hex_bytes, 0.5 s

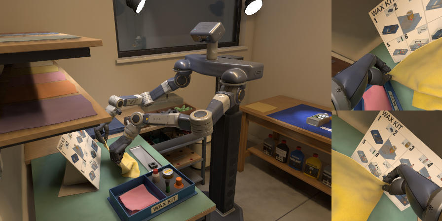R -373 628 1192, 7 99 -12, -84 0 -54, 0, tips 14 40 125, 24 50 125, 7 52 127, -10 43 56, -22 42 51. L -251 628 987, -4 100 7, 88 0 48, 0, tips 16 -40 124, 25 -50 126, 6 -48 125, -10 -43 56, -22 -42 51. Base. Camera 1576, -1 35 94, 100 3 0

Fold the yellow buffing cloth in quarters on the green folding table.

83F6BE69A800800800FFF800800800800800800800800800800800800800800800830944688800800800FFD800800800800800800800800800800800800800800800800800800
